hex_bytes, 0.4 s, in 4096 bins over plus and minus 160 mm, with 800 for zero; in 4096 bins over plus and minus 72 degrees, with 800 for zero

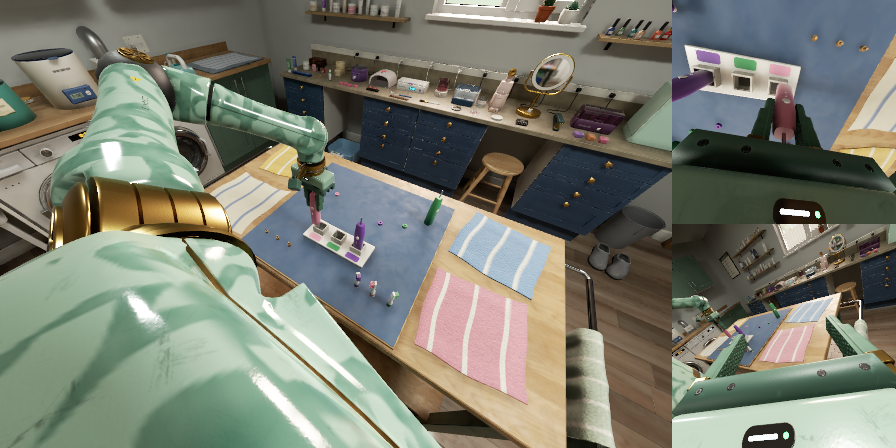R 421 354 -152, 7 4 100, 97 22 -8, 110. L -63 456 478, -1 100 0, -80 -1 60, 27. Base. Camera 601, 0 75 66, 100 0 0

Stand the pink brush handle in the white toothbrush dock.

8008008008008008000007B77C680A8027FF7C7FF8800800800
